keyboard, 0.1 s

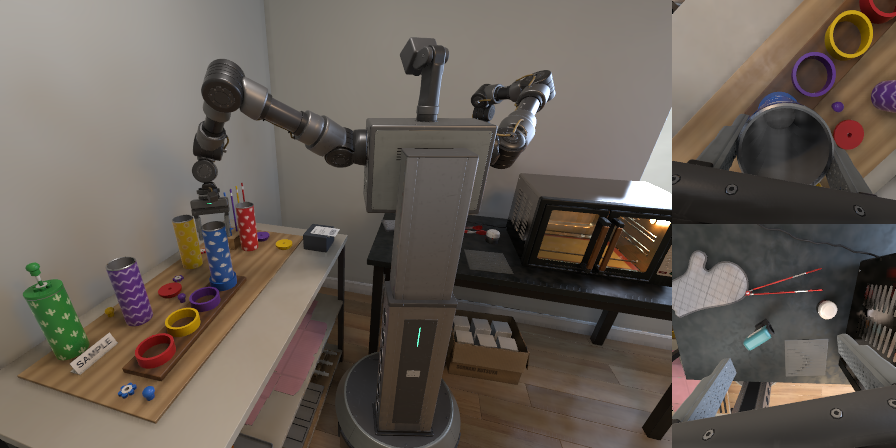R 672 347 1490, 0 100 0, 100 0 -2, 110. L -401 468 912, 7 97 -23, -96 0 -29, 73. Base. Camera 1532, 0 43 90, 100 0 0

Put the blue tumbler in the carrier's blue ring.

L> f2 x10
